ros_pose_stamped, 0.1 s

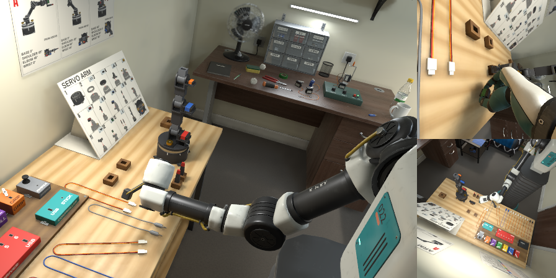R 518 -396 24, -28 -33 -90, 75 -66 1, 9, tips 16 30 124, 15 65 125, 7 44 66, -10 42 58, -21 41 53. Base. Camera 263 328 758, 15 -82 -55, -94 -29 17
pose: {position: {x: 0.5175, y: -0.3964, z: 0.0244}, orientation: {x: 0.888, y: 0.402, z: -0.202, w: 0.095}}
gripper: {position: 0.0093}
thumb: {thumb_x: 0.0160, thumb_y: 0.0300, thumb_z: 0.1242}
index: {index_x: 0.0154, index_y: 0.0648, index_z: 0.1253}
middle: {middle_x: 0.0067, middle_y: 0.0438, middle_z: 0.0661}
ring: {ring_x: -0.0100, ring_y: 0.0418, ring_z: 0.0582}
little: {little_x: -0.0213, little_y: 0.0406, little_z: 0.0534}
base: {forward: 0.0000, left: 0.0000, turn_left: 0.000}

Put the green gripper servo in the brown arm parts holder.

pose: {position: {x: 0.5190, y: -0.3873, z: 0.0212}, orientation: {x: 0.887, y: 0.403, z: -0.203, w: 0.098}}
gripper: {position: 0.0000}
thumb: {thumb_x: 0.0164, thumb_y: 0.0353, thumb_z: 0.1232}
index: {index_x: 0.0160, index_y: 0.0599, index_z: 0.1241}
middle: {middle_x: 0.0067, middle_y: 0.0439, middle_z: 0.0663}
ring: {ring_x: -0.0104, ring_y: 0.0413, ring_z: 0.0587}
little: {little_x: -0.0208, little_y: 0.0406, little_z: 0.0537}
base: {forward: 0.0000, left: -0.0001, turn_left: 0.000}
